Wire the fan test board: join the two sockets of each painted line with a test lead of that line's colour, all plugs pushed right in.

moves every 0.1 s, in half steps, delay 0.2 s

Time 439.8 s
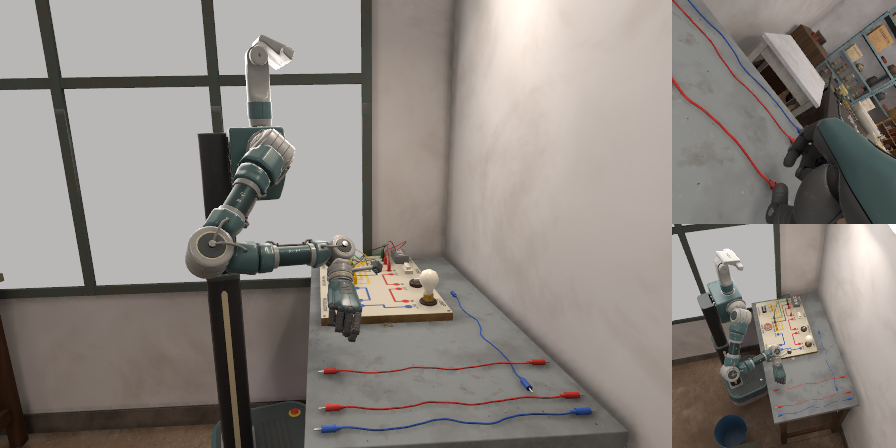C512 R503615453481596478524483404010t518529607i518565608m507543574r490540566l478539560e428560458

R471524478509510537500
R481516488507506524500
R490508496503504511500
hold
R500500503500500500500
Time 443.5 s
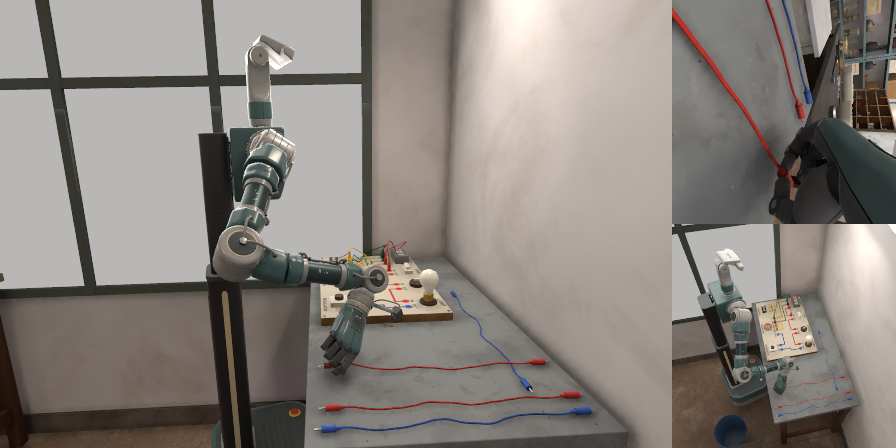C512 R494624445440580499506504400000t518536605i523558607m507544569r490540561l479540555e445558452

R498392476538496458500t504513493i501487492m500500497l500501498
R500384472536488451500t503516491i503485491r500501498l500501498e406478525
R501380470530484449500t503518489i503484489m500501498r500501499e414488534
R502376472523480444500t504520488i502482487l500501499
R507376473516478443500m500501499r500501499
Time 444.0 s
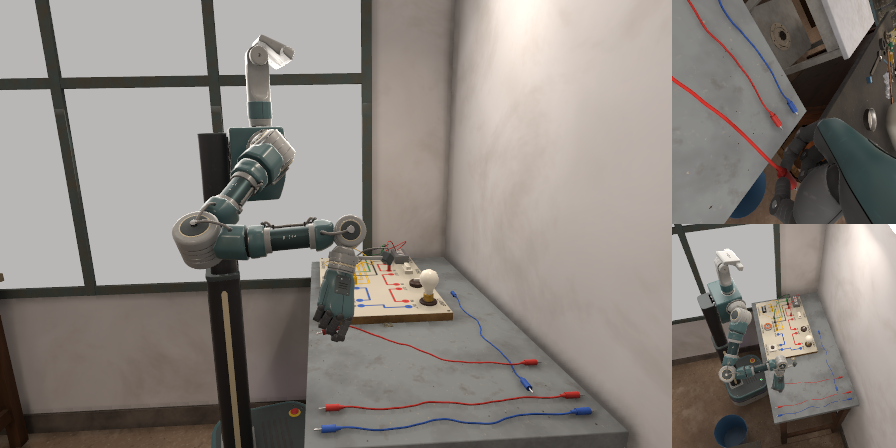C512 R495599441467591524514530406000t517536606i521558608m507544564r490541557l478541552e424550453

R511378477510478443500r500501499
R514380480508480443500t503520487r500501499
R518384484505482446500
R521388487502482449500
R527396495501484453500
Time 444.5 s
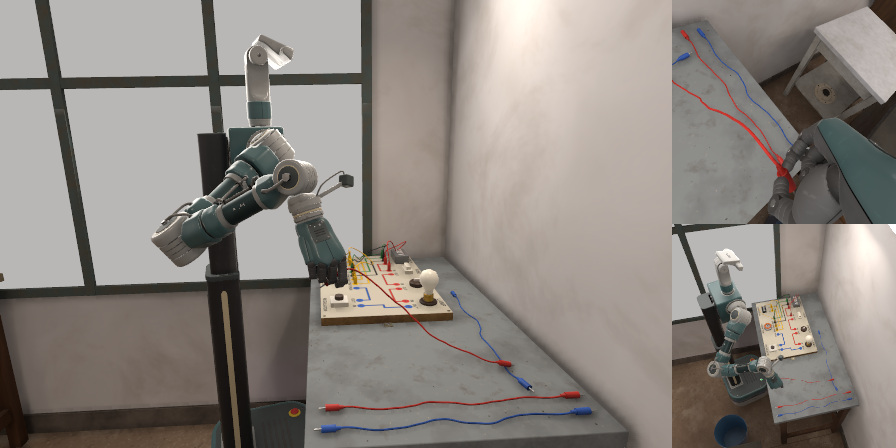C512 R498567434508593535547528416001t519536607i518558608m507545563r490542556l478542551e412553463

R531404502499484458500
R541416515501484462500
R550430526504482467500
R559450540507478473500
R560470553510474481500
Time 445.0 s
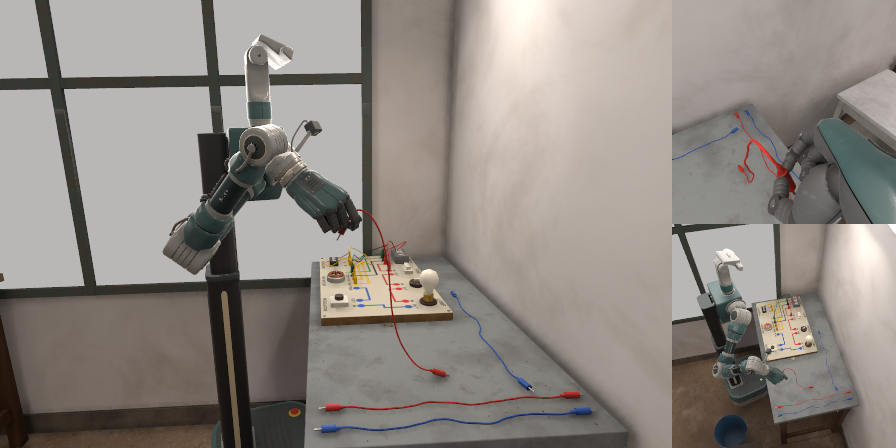C512 R506540433539583539566505425001t519535607i518558608m507545563r490543556l478542551e419558461

R562492563511472489500t501516490i503485491e532506487
R560512570513472493500t500512493i502489494m500501499r499501499l500500499
R556528577514470497500t500510494i502491495
R551536580514470500500t500512492i502489493
R548544583514470503500t501514491i503487492l501500500
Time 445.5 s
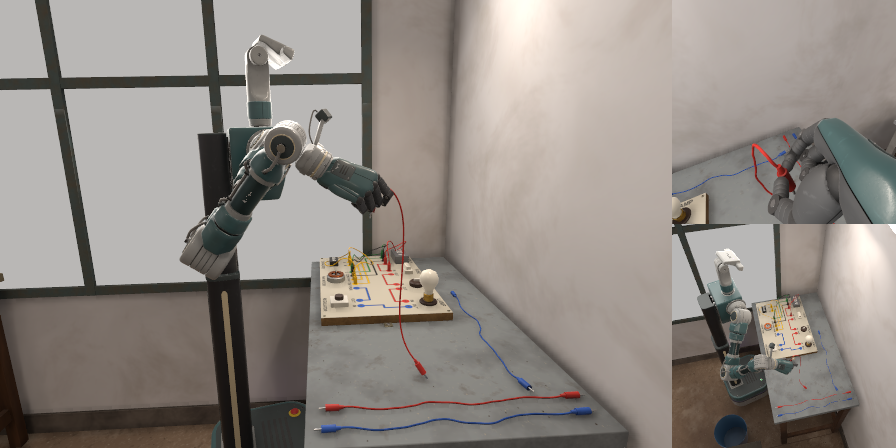C512 R522534448540573556582499442001t519535607i518558608m507545562r490543556l478542551e429559457

R542550586513470504500t501516490i503485491m500499501r500500501
R538552593513472504500t502518488i504484489
R534552597513472504500t502520487i504482488
R530554604511472505500
R527554607511472505500
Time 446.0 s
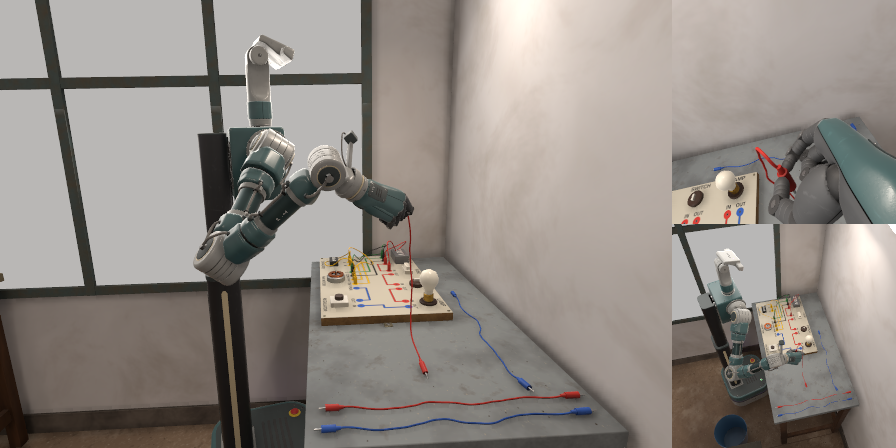C512 R533545470521565573594507467001t518535606i518558608m507545562r490543556l478542550e436564458

R522554613511476505500i504482487
R519552616511478505500
R515550617510480507500
R513548619507484507500
R512546620506488506500
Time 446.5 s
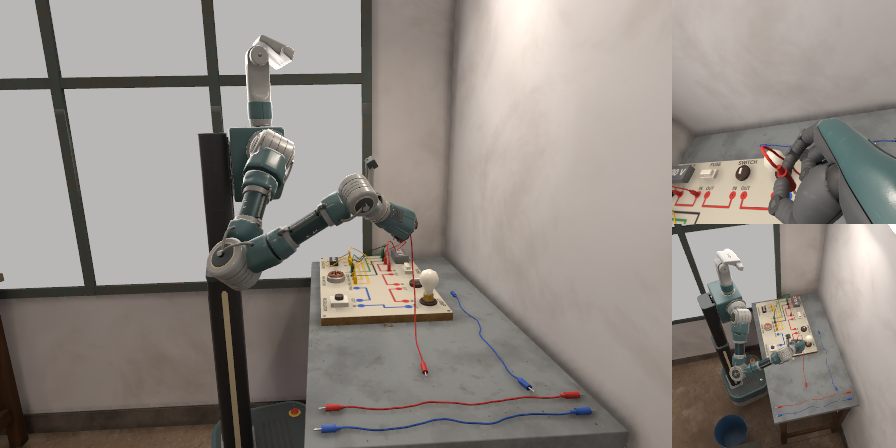C512 R539560499499557582599514491001t519535606i519558608m507545563r490543556l478542550e442568461

R509544623503492506500
R509542623500496503500
R509540623497500500500
R508538624493504499500e535540553
R506540623489506495500e534546569
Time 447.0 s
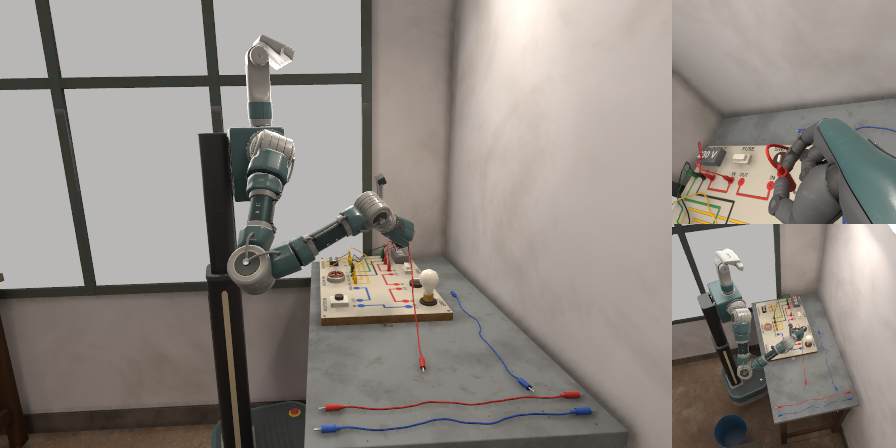C512 R542572530487553584598520503001t519535606i519558608m507545563r490543556l478542550e451574466

R506542623484508490500e528548583
R506546620480510486500e520548594
R506550617480510483500e504544605
R506558612481512482500e487536605
R507566599490510482500e481522577
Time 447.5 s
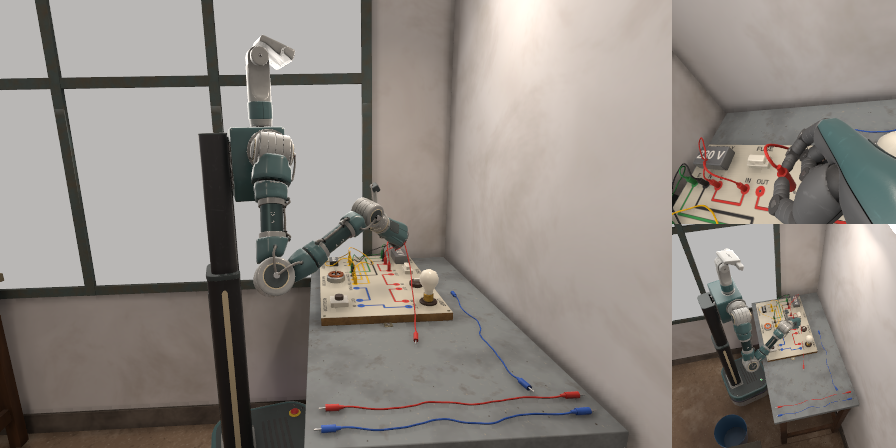C512 R544584562493563578599514497001t519535606i519558608m507545563r490543556l478542550e459586485

R507576585501508484500t502521486i504480487e481510543
R508584561514506488500e489502506
R506582542518504493500e493498493
R505570521515502496500
R502554510510502498500
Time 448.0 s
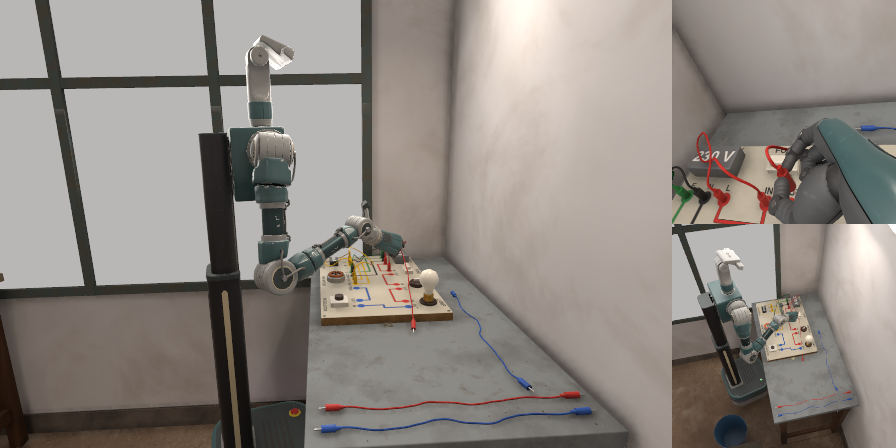C512 R547602587508566575599501490001t518535607i519558608m507545563r490543556l478542550e456591502

R500536503506500500500t502520487i504482487
R499520501t501516491i503486491m500501499r500500499
Rt500511494i502490494
hold
hold
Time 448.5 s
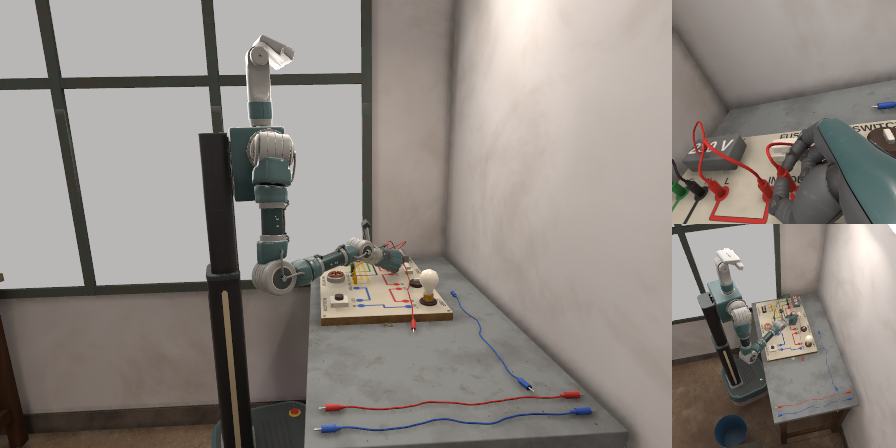C512 R548615590509559580599500489001t518535607i518558608m507545562r490543556l478542550e456591501

Rm500499501
hold
hold
R497498500
R496498499
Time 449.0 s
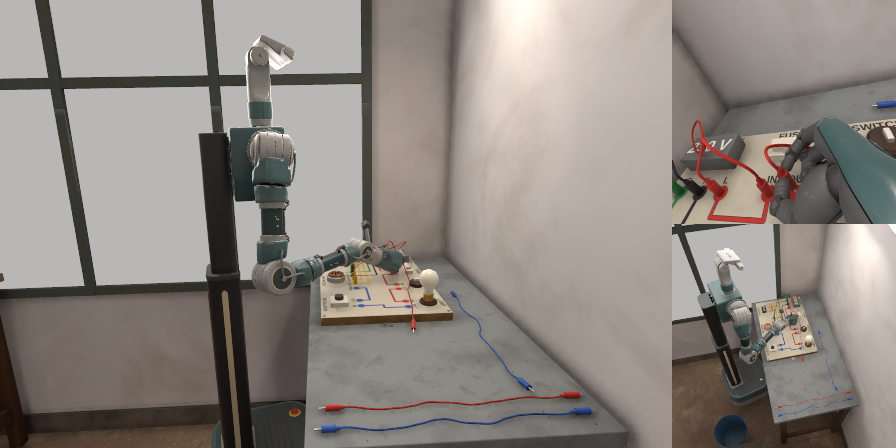C512 R548615590509559580599500489001t517535606i519558608m507545563r490543555l478542550e456591501

hold
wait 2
R499504501500502500500t502510495i501491495
R501510501500504500500
R501512504
R501508504t501510495
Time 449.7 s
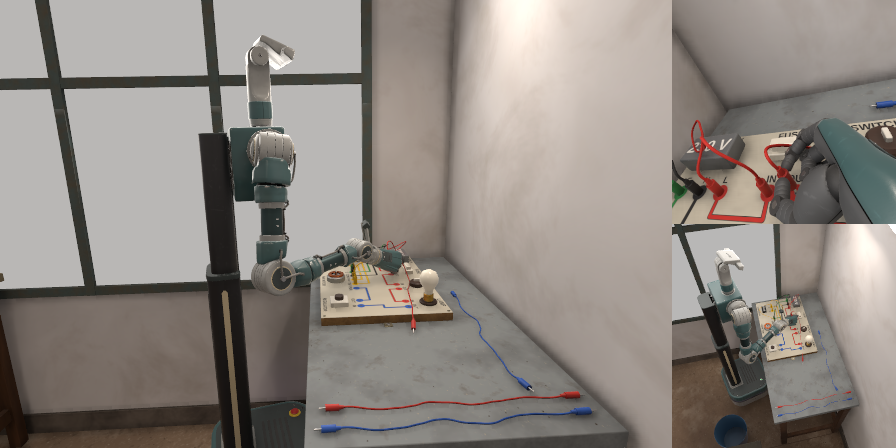C512 R547615590509559580599500489001t518535606i519558608m507545563r490543555l478542550e455591501

R500506503
R500506503i502492495
R500504503
R499504501
hold
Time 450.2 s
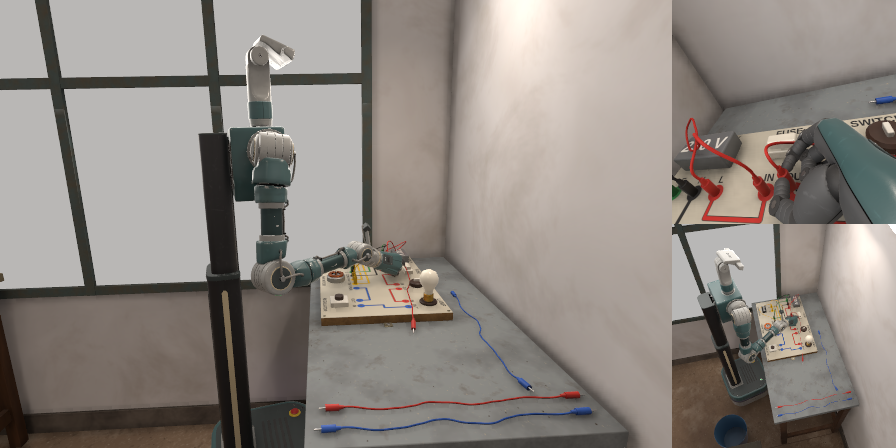C512 R548618590510559580599500487001t518535607i518558608m507545563r490543555l478542550e455591503

hold
hold
R497500500487500502500e513500496
R497500497473498502500e523500494
R499500496466500503500
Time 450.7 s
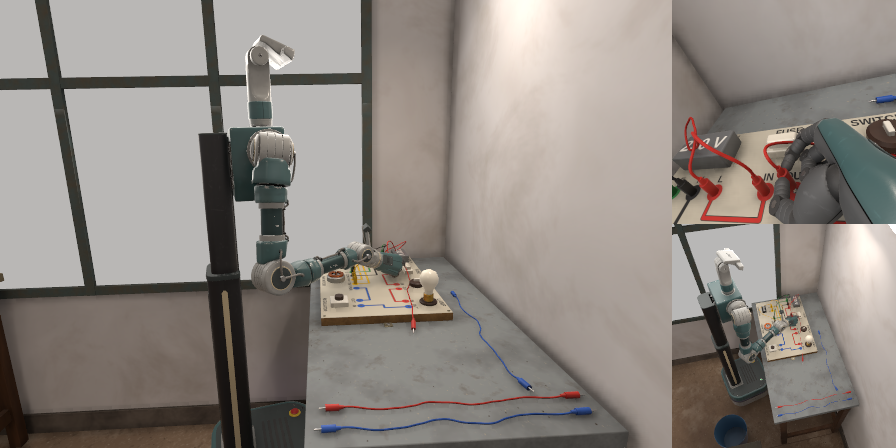C512 R548618590510559580599500487001t518535606i519558608m507545563r490543555l478542550e455591503

R499500496468500505500e521502512
R496500499468500505500e531500505
R496500499466500503500e541498501
R497500500468500505500
R497500503468500505500e545496511
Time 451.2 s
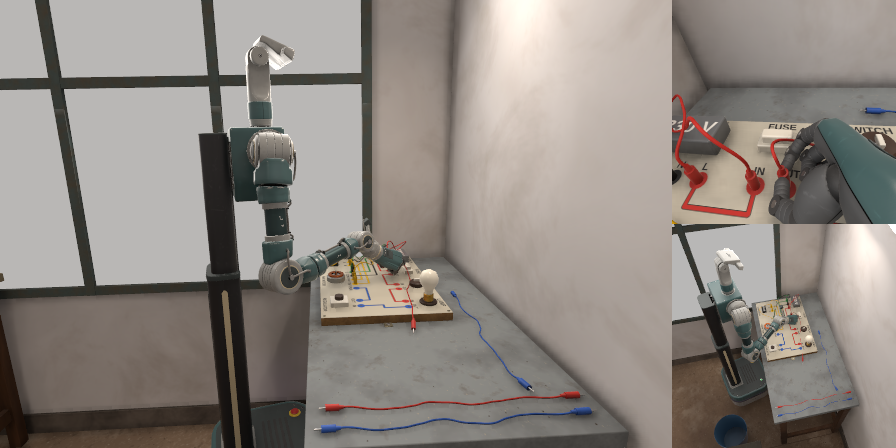C512 R548619589508578562599500488001t518535606i519558608m507545563r490543555l478542550e461591504

R497500503468500505500e551494508
R499500501469500503500
R497500500482500502500
Rt502509495i501491495
Rt502508496
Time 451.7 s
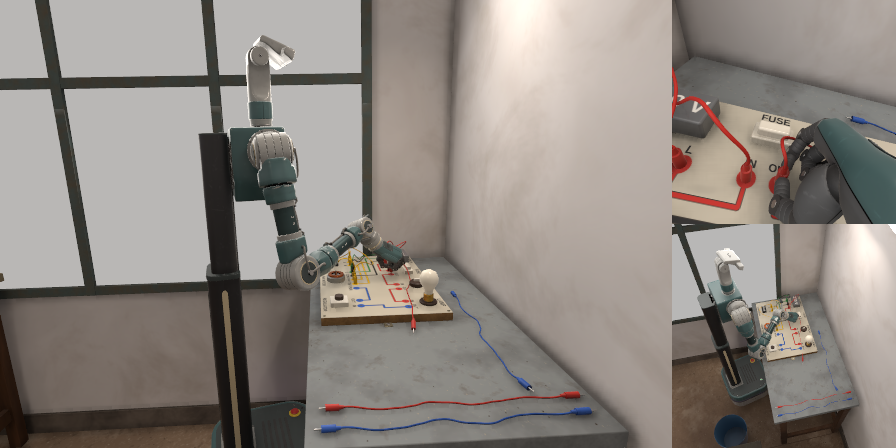C512 R548620588505593537599500488001t518536606i519558608m507545563r490543555l478542550e472590507

hold
Rt501510495l500500501
R497504503t501512494i502489494
R496508501499500501500
R496512501t501513493i502488493
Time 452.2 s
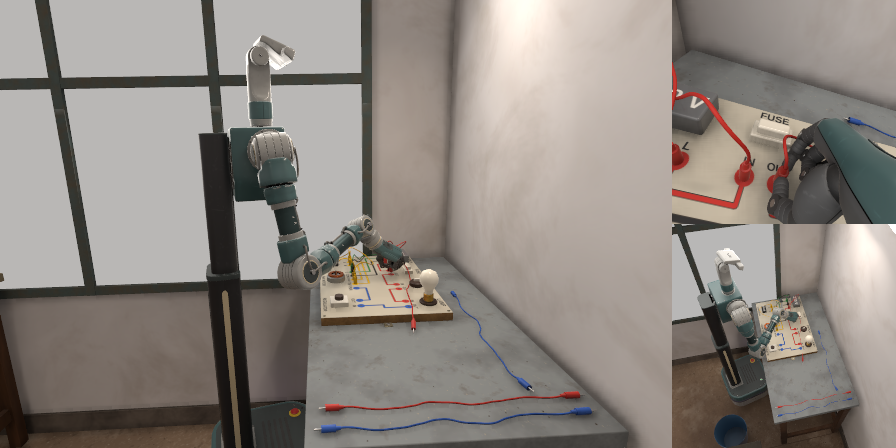C512 R548619587504594534599500488001t520535606i519558608m507545563r490543555l478542550e473590508

R496514501t501515491i502485491
R494514500t501517490i502483489
R494512500t502520488i502481487
Rt502522486i504479486
Rt502524484i505478484
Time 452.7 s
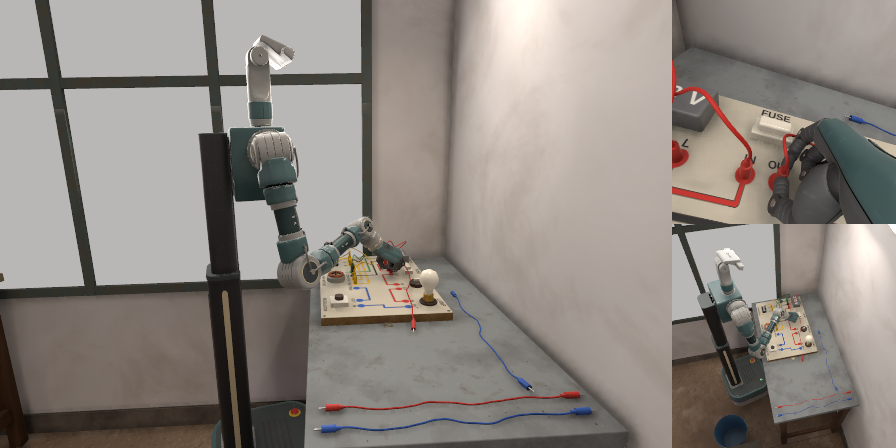C512 R548621588504594534599500488001t519536606i519558608m507545563r490543555l478542551e472590508

hold
hold
R497506500t501513493i502487493
R497502500t500499500i500499500
R497500500i500501500
R499498501496500501500t500498500i500502500
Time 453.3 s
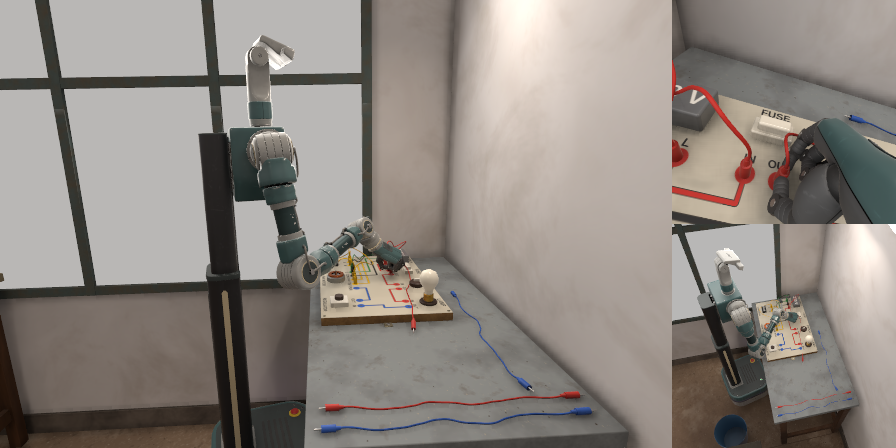C512 R548621587504594534599500488001t520536606i519558608m507545563r490543555l478542551e472590508

R499488504477498503500t500498500i500502500e545490513
R500476508459498505500t500497500i500503500e585480521
R501478504467500502500t500496500i500504500e571482519
Rm500499502r500499502l500499501e531492508
R496498499497500500500t499498500i499502500m500499506r500499504l501498503
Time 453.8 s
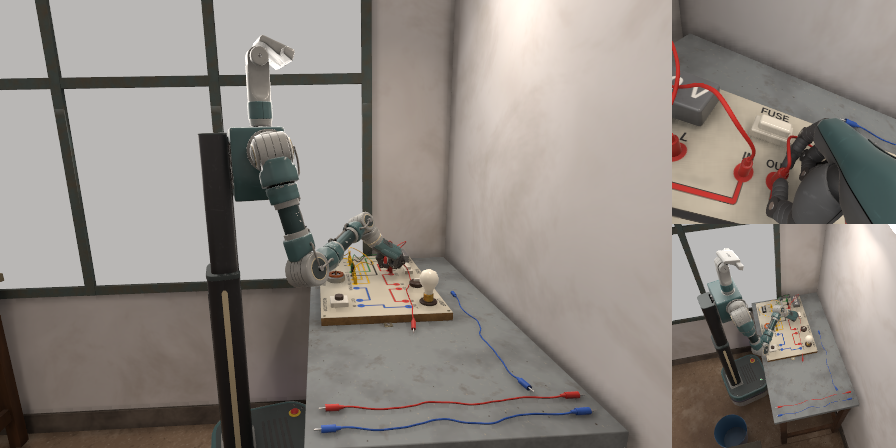C512 R548619587502598520599501489005t520533606i519561608m507545563r490543555l478542551e481589511

R496498501t498499500r500498507l501498506
Rt498503500i500497500m499500509r500498509l501498507
R497500506t499505500i501495500
R497500506i501495500
Ri500495500
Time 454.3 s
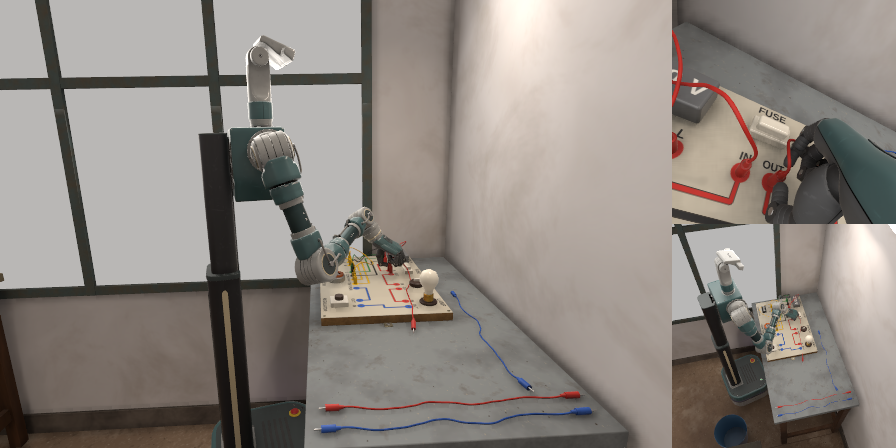C512 R548618587501599513599500488008t518530606i518564608m506544570r490541563l478539557e484588512

R497498503i500495500
Rt500501500i500495500
Rt501502498i501496497
Rt502512493i503488492m500500498r500500497l501501498
Rt502520487i504481486m500500497
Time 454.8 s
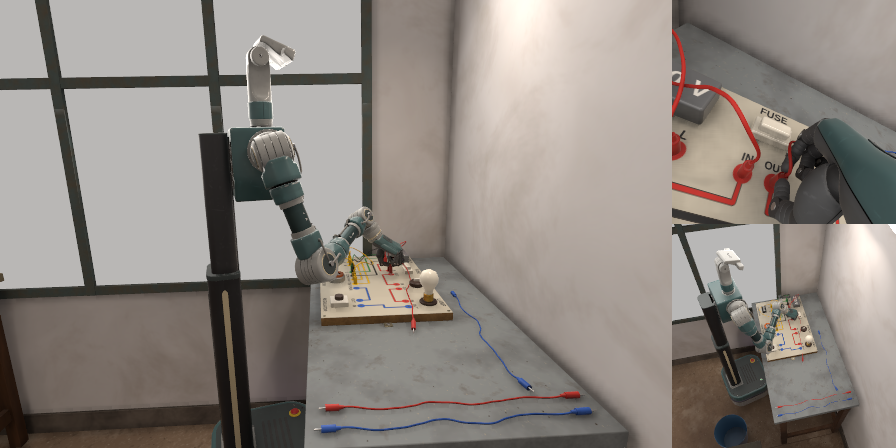C512 R548618588501599513599500488001t518534607i518557609m506544574r490540566l478539559e484588512

Rt503523484i505479484m500500497r500500497l501500497
Rt503525483i505477483m500500497r500500497l500500498
Ri505477483m500500497r500500497l500500498
Rm500500497r500500497l500501498
Rm500500497r500500497l501501498
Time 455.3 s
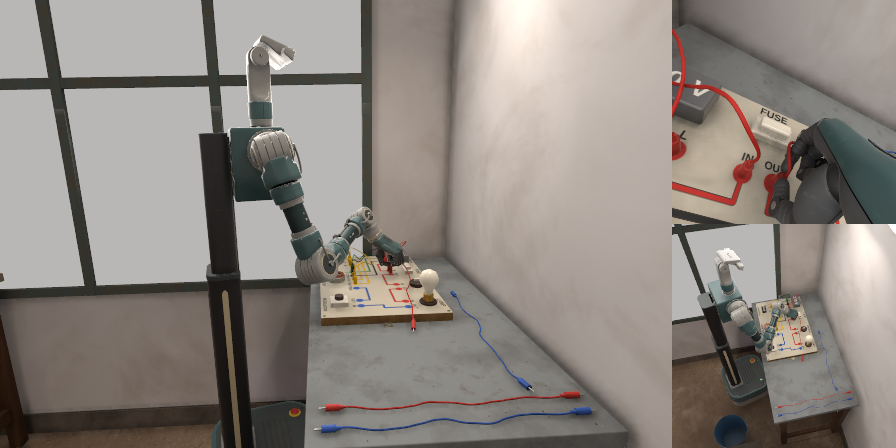C512 R548618588501599514599500488001t518534606i519557608m506544570r490540562l479539556e484588512

R497504500
R497508500i505477482m500500497r500501497l500501498
R499512499
R499516499m500500497l500501498
R497518497
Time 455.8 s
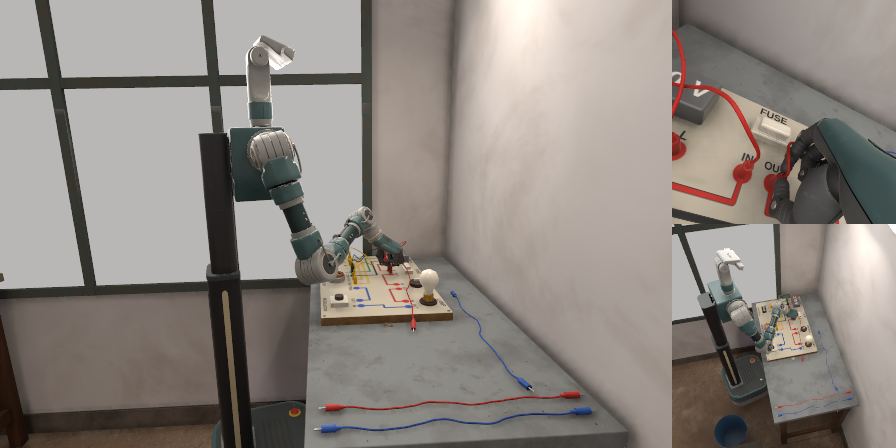C512 R548618588502599514599500488001t518534607i519556609m506544566r490540559l479541553e484588512

R497520497m500501498r500501499
R497524497
R497526497
Rr499502499
hold
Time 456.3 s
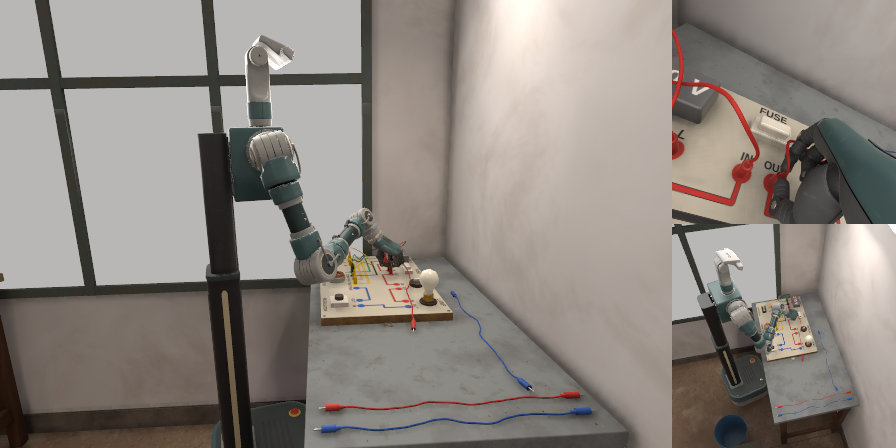C512 R548618587502599514599499488001t518534607i519556608m506544563r490542557l478542551e484588512

hold
R497508500t501513493i502487493r500499500
R499502499t500501500i500499500
R499500501t500499500i500501500
R497498500t500498500i499502500
R497494494t500497500i499503500
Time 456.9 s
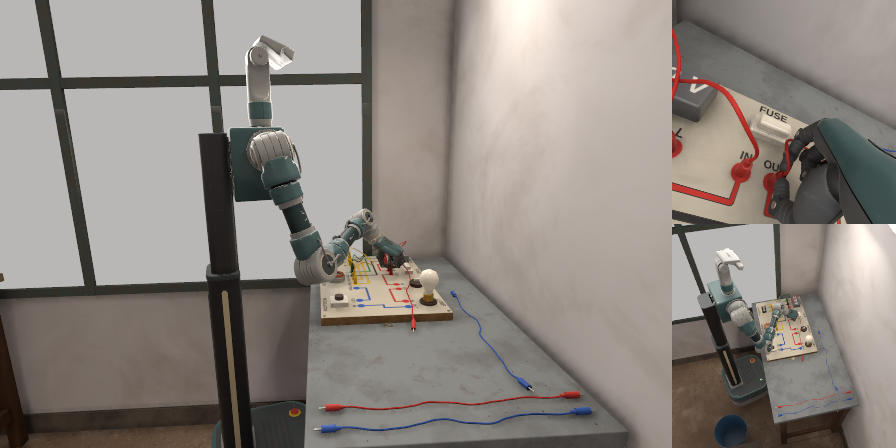C512 R548619587501599514599500488001t518534607i520556608m506545562r490542556l478542551e484588512

R497486489t500497500i499504500m500500501r500500501
R495472482t500496500i499507500m500499505r500499502l500499501
R495456473499500499500t500498500i499505500m500498507r500499506l501498505
R497438460494498497500m500498508r500499504l500499504e517490471
R498426448490498496500m500500506l500499502e525484466
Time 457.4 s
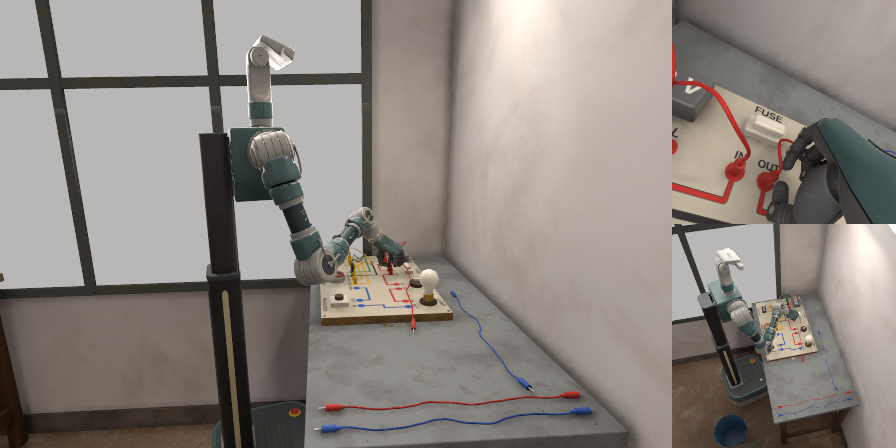C512 R548616585501599514599500488008t518530606i518562608m506544564r490542557l478541551e484588510

R500420431487498496500m500501504r500500502l501498503
R502422415483498495500
R503434400480496495500m500500502r500500502
R504450390476496496500m500500501r500500502l500500501
R504468381473498496500r500500502e507462412
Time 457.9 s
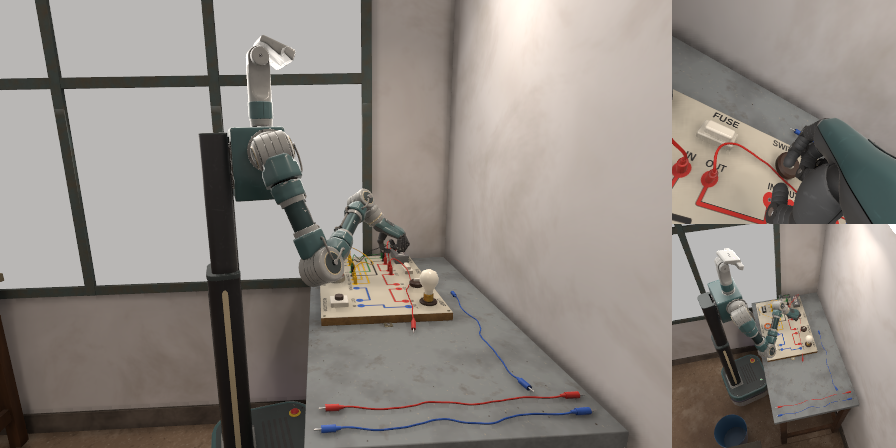C512 R548598569505600505599496490010t518529607i518565608m506543573r490541562l479538557e489584500

R505482380472500498500r500500502l500501501e499456404
R505498377470500499500r500500502
R505512377469498500500l500501501
R505528380466500503500
R505542385466500506500
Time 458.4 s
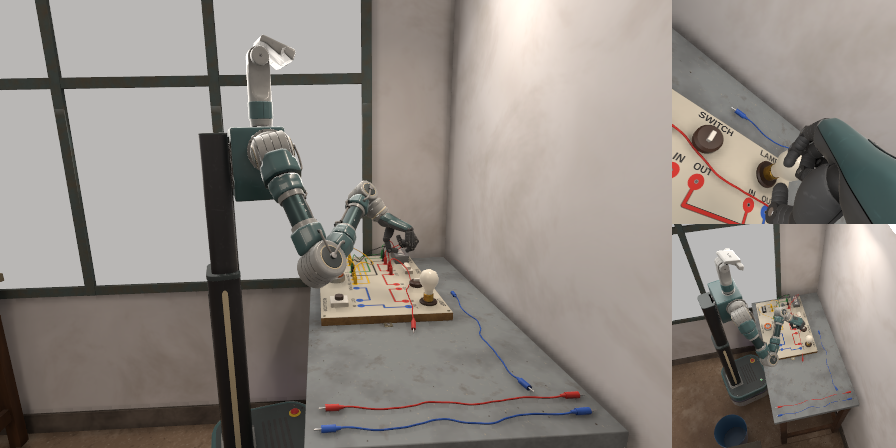C512 R551590537508598482599491494009t518529607i518565608m506543574r490541565l479539559e489574477

R507560395465500508500
R506574405463500509500e484464456
R504578424466500509500
R503572442470500508500
R499556463479500507500
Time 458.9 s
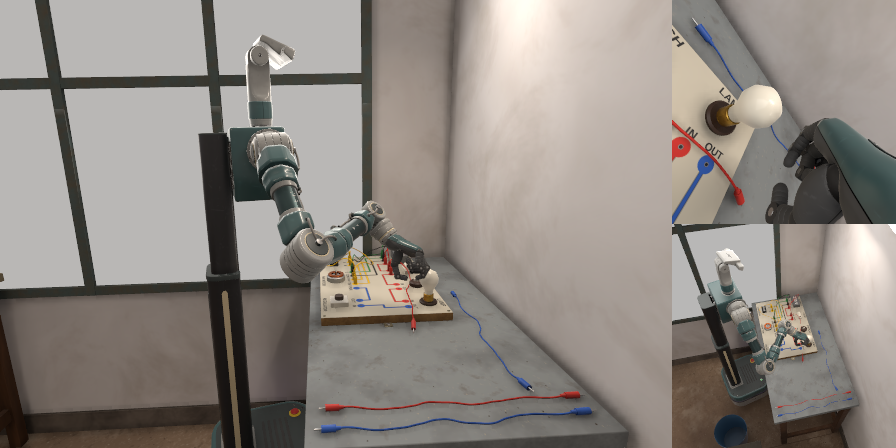C512 R552602506503588453600495497009t518529607i518565608m506543574r490541566l479539559e482562459

R497540480486500506500
R497520492
R499506499497500500500
hold
hold
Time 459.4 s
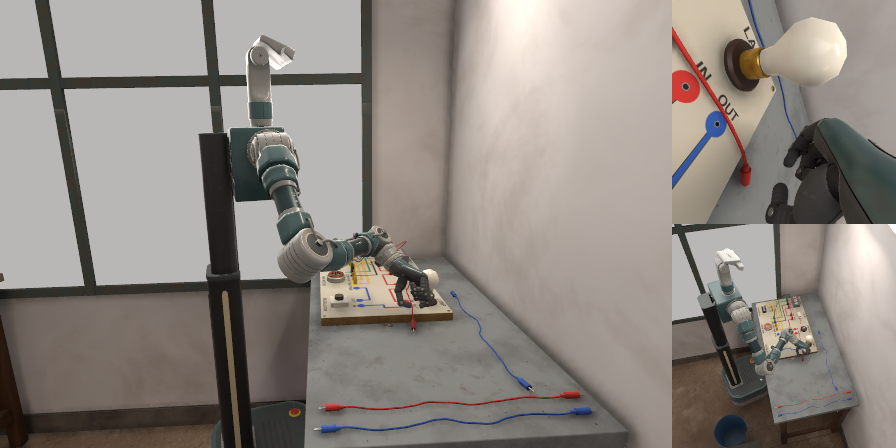C512 R553615495498579438600501497009t518529607i518565608m506543574r490541566l479539559e481563460

hold
Re520478488
Re539458482
Re546450481
Re544452484
Re542454488
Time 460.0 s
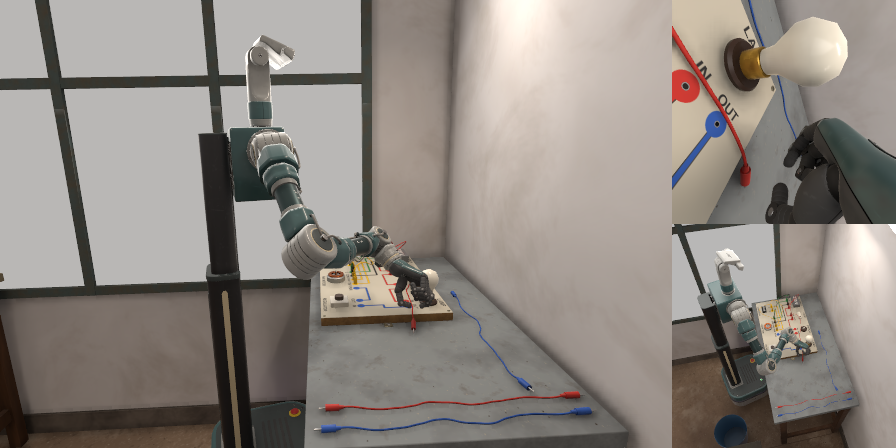C512 R553615495498578438600500497009t518529607i518565608m506543574r490541566l479539559e485559458

Re538456492
Re535460495
Re534462497
Re533462498
Re533462501
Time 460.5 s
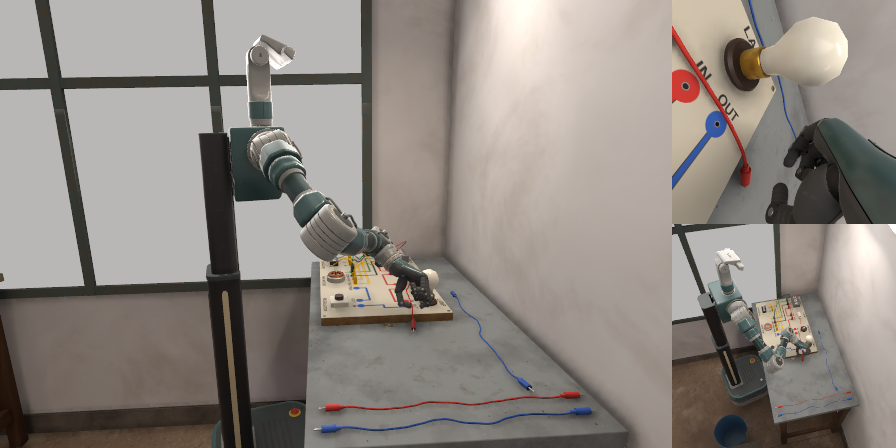C512 R553615495498578438600500497009t518529607i518565608m506543574r490541566l479539559e496548456

Re531464502
Re530466504
R497498500e528466505
Re527468507
Re526470508
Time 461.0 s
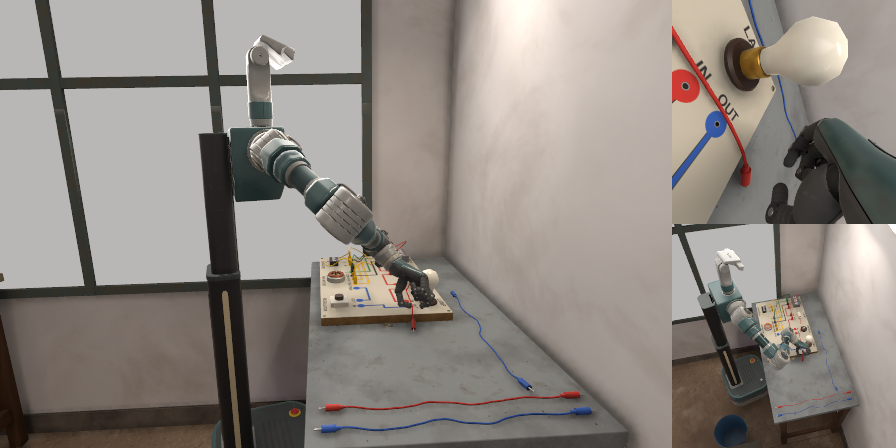C512 R553615495498578438600500497009t518529607i518565608m506543574r490541566l479539559e504539456

hold
hold
hold
hold
R497496500503506500500
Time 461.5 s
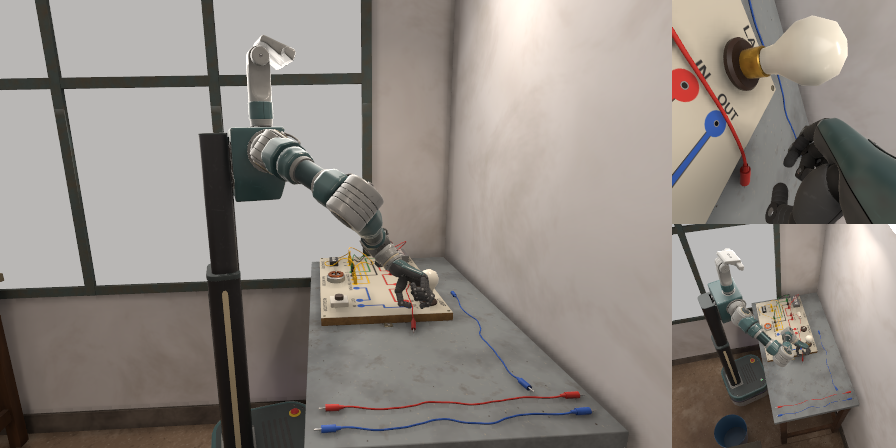C512 R553615495498579438600500497009t518529607i518565608m506543574r490541566l479539559e509533458

R497490500509516503500
R497482500516528504500
R499476501523538505500e503478494
R497474500527548507500e500478492
R499470499530556507500e494480489
R497468497530562507500
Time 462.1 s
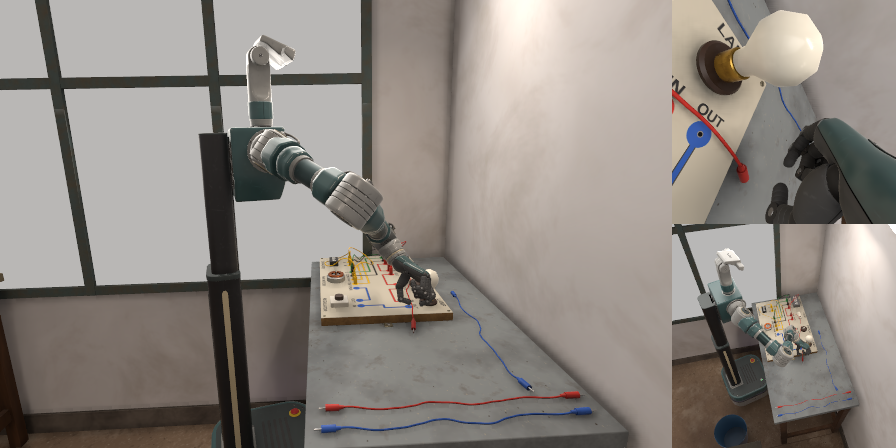C512 R552613496485584449598504479009t518529607i518565608m506543574r490541566l479539559e509531457

R497468497528564505500
R496472499524564507500
R494474497521564507500
R494480497520564508500
R493486496517566508500
